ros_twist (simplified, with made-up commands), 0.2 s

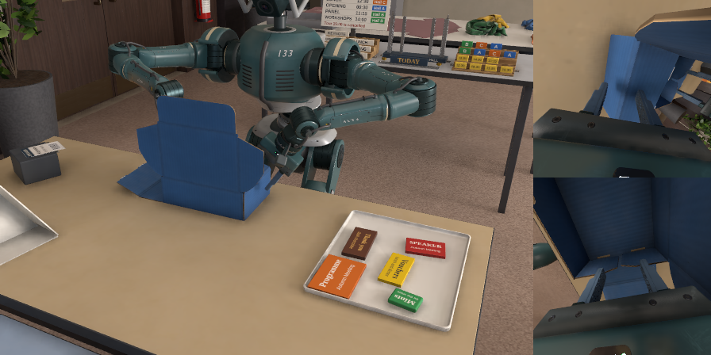R 448 -126 87, -2 -1 -100, 100 5 -2, 60. L 433 134 90, 4 -56 -83, 2 -83 56, 50. Base. Camera 1531 695 709, -80 -40 -45, -44 90 -1

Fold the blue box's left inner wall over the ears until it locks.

right_twist: {linear: {x: 0.000, y: 0.000, z: 0.000}, angular: {x: 0.00, y: 0.00, z: 0.00}}
right_gripper: {position: 0.061}
left_twist: {linear: {x: 0.003, y: -0.075, z: -0.020}, angular: {x: 0.55, y: 0.04, z: 0.00}}
left_gripper: {position: 0.050}
cmd_vel: {linear: {x: 0.000, y: 0.000}, angular: {z: 0.00}}
